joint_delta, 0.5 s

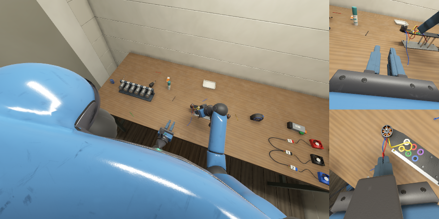R joints -17 11 99 19 -88 -33, 530 1 937, 23 42 -88, 81 -59 -7, 1. L joints -50 -33 106 -91 -51 -75, 378 129 915, 98 3 -18, 3 -100 0, 20. Torso joints 746. Base. Camera 88 31 1654, 43 23 -87, 47 -88 0

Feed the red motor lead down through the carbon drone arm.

R610519462711575312499 B500500500
